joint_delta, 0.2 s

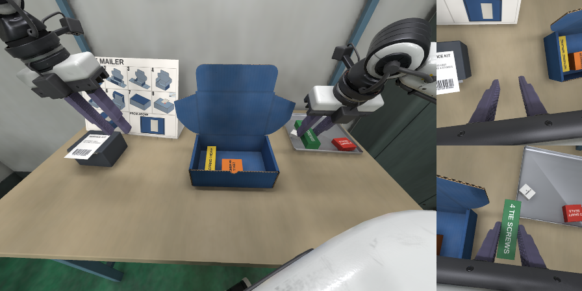R joints 100 95 -76 132 -98 98 63, 369 -441 134, 37 -21 -90, -49 -87 1, 34. L joints 101 20 -76 69 -81 97 -155, 552 60 183, 7 -23 -97, -47 -86 17, 40. Torso joints 222. Base. Head -25 42. Camera 146 -36 418, 67 -32 -67, -43 -90 0

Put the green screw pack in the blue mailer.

R496441521565530527608467 L500500500500499499499500 B500500500 E501500
